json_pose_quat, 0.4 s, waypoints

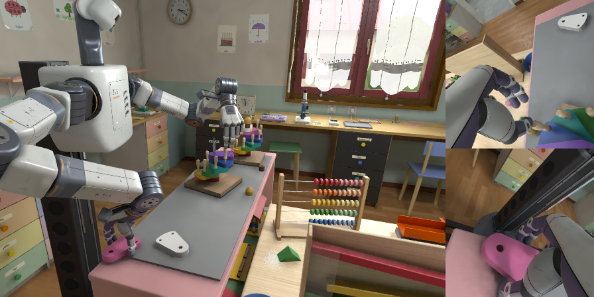R 219 -314 824, 0 0 -100, -84 54 0, 67, tips 15 6 124, 24 88 126, 7 88 126, -10 40 66, -21 39 59. L 500 37 1015, 0 0 -100, -24 97 0, 21, tips 16 -29 124, 24 -65 125, 6 -65 125, -10 -40 63, -21 -39 59. Base. Camera 513 -939 1322, -3 95 -32, 100 3 1
{"right": {"position": [0.219, -0.314, 0.824], "rotation": [0.002, 0.481, -0.877, 0.000], "gripper": 0.067, "thumb": [0.015, 0.006, 0.124], "index": [0.024, 0.088, 0.126], "middle": [0.007, 0.088, 0.126], "ring": [-0.010, 0.040, 0.066], "little": [-0.021, 0.039, 0.059]}, "left": {"position": [0.500, 0.037, 1.015], "rotation": [0.002, -0.120, 0.993, 0.001], "gripper": 0.021, "thumb": [0.016, -0.029, 0.124], "index": [0.024, -0.065, 0.125], "middle": [0.006, -0.065, 0.125], "ring": [-0.010, -0.040, 0.063], "little": [-0.021, -0.039, 0.059]}, "base": [0.000, 0.000, 0.000]}

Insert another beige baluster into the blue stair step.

{"right": {"index": [0.023, 0.088, 0.125], "middle": [0.007, 0.089, 0.126]}, "left": {"position": [0.504, 0.037, 0.989], "rotation": [0.003, -0.121, 0.993, 0.001], "middle": [0.006, -0.064, 0.125], "ring": [-0.010, -0.040, 0.065]}}
